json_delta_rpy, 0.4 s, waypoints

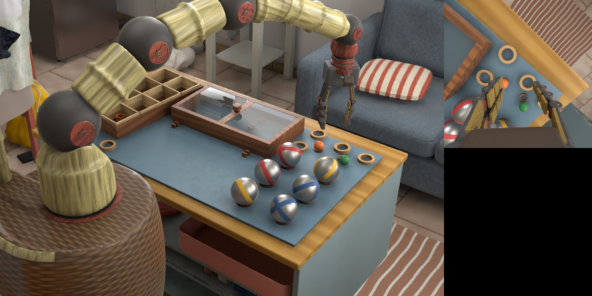R 796 -243 103, -1 2 -100, 65 -76 -2, 62. Base. Camera -704 -911 1045, 68 49 -54, 58 -82 0

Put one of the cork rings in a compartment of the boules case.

{"arm": {"position": {"x": 3.6, "y": -33.0, "z": -41.5}, "rotation": {"roll": -0.4, "pitch": 0.0, "yaw": -4.2}}}
